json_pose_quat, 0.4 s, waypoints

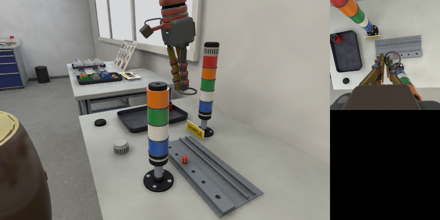R 547 -246 263, 23 -2 -97, -43 -90 -8, 4. Camera 93 -549 405, 71 58 -39, 63 -77 1
{"arm": {"position": [0.547, -0.246, 0.263], "rotation": [0.016, -0.967, 0.226, -0.116], "gripper": 0.004}}

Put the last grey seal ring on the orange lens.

{"arm": {"position": [0.477, -0.247, 0.339], "rotation": [0.072, -0.959, 0.267, -0.061], "gripper": 0.000}}
